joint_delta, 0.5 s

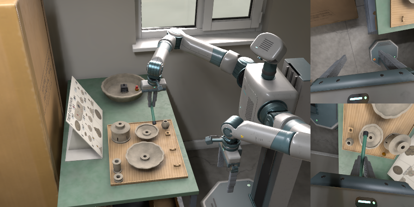R joints 104 40 -99 110 -86 96 -26, 578 -233 172, 5 -18 -98, 100 9 3, 13. L joints 0 116 11 139 116 -77 49, 346 392 233, 0 0 -100, 0 -100 0, 128. Torso joints 643. Base. Camera 757 1366 1321, -10 -81 -58, -99 12 0

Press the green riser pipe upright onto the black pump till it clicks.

R585516355432385570355487 L499500500500499501500500 B500500500
